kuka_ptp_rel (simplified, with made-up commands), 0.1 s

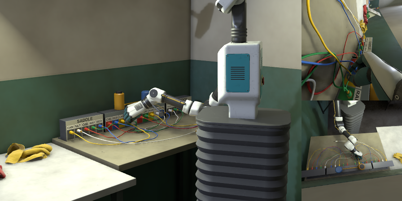R joints 23 20 86 38 -57 -79, 620 -344 867, 59 -34 -73, 50 87 0, 0, tips 15 37 124, 16 58 125, 7 44 74, -10 40 67, -21 39 60. Torso joints 360. Base. Camera -166 1759 1442, 29 -94 -20, -96 -30 -1

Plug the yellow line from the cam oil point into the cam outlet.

PTP_REL {A1 0.22, A2 0.09, A3 -0.33, A4 0.18, A5 0.05, A6 -0.17}
SET_thumb({thumb_x -1.1, thumb_y -11.3, thumb_z 3.8})
SET_index({index_x -2.0, index_y 11.3, index_z 3.7})
SET_middle({middle_x -1.0, middle_y 0.0, middle_z 3.1})
SET_ring({ring_x 0.0, ring_y 0.0, ring_z 1.9})
SET_little({little_x 0.0, little_y 0.0, little_z 1.0})
